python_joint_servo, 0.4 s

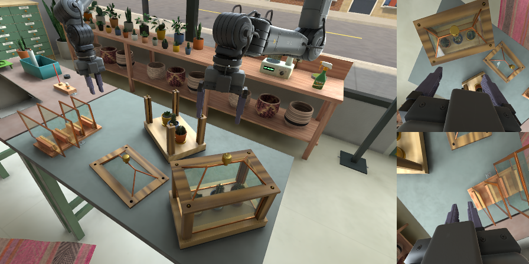R joints 17 55 -41 81 -61 -21 18, 392 -397 181, 5 15 -99, 95 -30 0, 24. L joints -2 8 -22 110 3 -98 40, 421 159 297, 16 6 -99, 35 -94 0, 94. Torso joints 772. Base. Camera 874 334 607, -70 -36 -61, -51 86 8
right.servo_j([0.298, 0.954, -0.723, 1.412, -1.059, -0.374, 0.317])
right.gripper.move(0.024)
left.servo_j([-0.028, 0.143, -0.377, 1.917, 0.060, -1.716, 0.694])
left.gripper.move(0.094)
torso.move(0.772)
base.move(0.000, 0.000, 0.000)

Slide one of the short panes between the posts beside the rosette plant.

right.servo_j([0.495, 0.869, -0.841, 1.160, -1.113, -0.431, -0.008])
left.servo_j([-0.029, 0.143, -0.377, 1.918, 0.060, -1.717, 0.694])
